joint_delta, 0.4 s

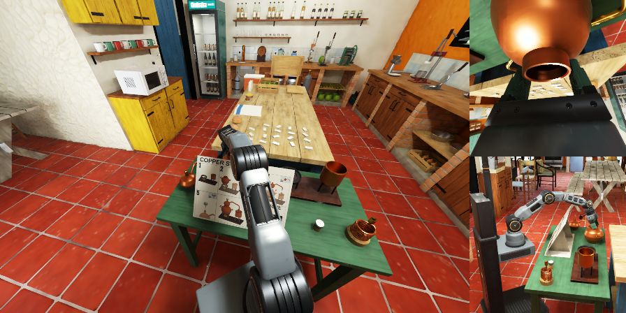R joints 10 50 62 -20 51 50, 690 -162 920, 27 -31 -91, 77 64 1, 69. Torso joints 443. Base. Camera 18 131 1483, 71 -32 -63, -41 -91 0

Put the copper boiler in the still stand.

R504469488512539477490 B500500500
